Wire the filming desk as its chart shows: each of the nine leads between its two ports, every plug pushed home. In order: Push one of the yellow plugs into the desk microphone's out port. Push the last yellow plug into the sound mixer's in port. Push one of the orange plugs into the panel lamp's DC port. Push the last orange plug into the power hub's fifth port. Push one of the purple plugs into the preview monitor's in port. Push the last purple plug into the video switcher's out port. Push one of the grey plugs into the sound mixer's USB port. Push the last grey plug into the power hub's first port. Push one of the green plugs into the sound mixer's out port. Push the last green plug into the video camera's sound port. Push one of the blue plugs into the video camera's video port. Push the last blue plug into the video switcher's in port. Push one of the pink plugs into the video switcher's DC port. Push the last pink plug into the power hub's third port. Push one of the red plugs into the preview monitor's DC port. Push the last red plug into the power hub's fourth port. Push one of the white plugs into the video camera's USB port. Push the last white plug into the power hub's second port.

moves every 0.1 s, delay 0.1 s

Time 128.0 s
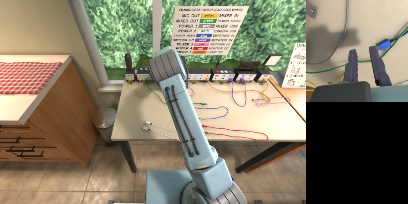C549 R530647413509599508564501423020e510559338 E500549

R559503476505532487500
R557503477504531484500
R556504478503530484500
R552508480501525487500
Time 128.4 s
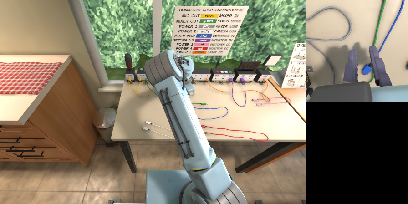C549 R556649403530595506520500402020e506560337 E500549

R546513482500518490500
R533514487499509495500
R519512492499503498500
R509506496
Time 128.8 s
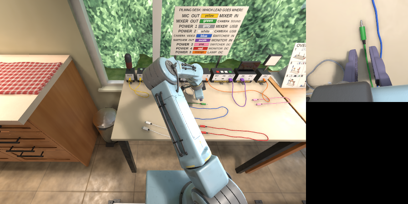C549 R574653395543590497493500400020e506569342 E500549

R502502499
R500500500
hold
hold
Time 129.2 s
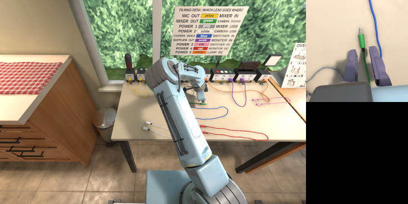C549 R578655394544590496492500400020e507569343 E500549

hold
R505507499500501500500
R509515498501502500500
R508518499500502500500
R503516499500501500500
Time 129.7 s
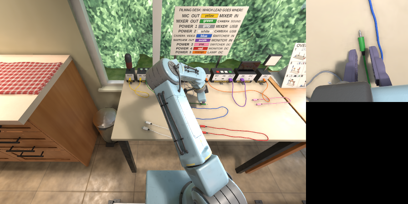C549 R580658394544590496490500400020e508571345 E500549

R500513499
R500509498
R500505499
hold
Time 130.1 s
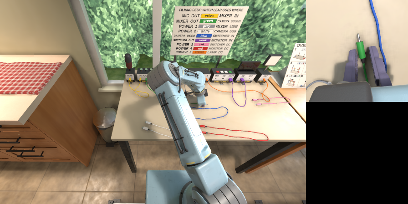C549 R580664393544590496489500401020e509575347 E500549

hold
R500500500500500500480
hold
hold
